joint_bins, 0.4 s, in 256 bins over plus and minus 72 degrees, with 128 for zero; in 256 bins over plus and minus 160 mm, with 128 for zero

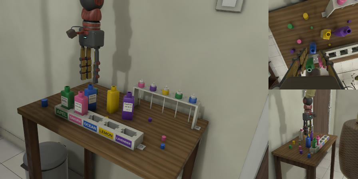R joints -2 25 35 96 0 24 -2, 546 15 149, 0 0 -100, 7 -100 0, 46. Torso joints 400. Base. Camera 110 -671 433, 65 66 -38, 73 -68 9

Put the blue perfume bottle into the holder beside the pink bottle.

128 129 128 127 128 128 131 89 128 128 128 128
